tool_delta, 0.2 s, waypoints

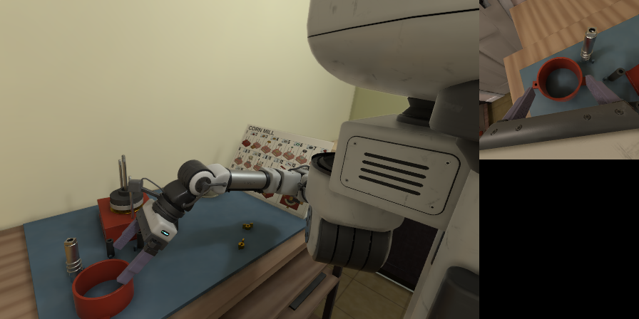R -218 364 414, -61 71 -35, -49 0 87, 99. Base. Camera 1362, 2 30 95, 100 -7 0

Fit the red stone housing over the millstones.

R486500516500500500511 B500500500
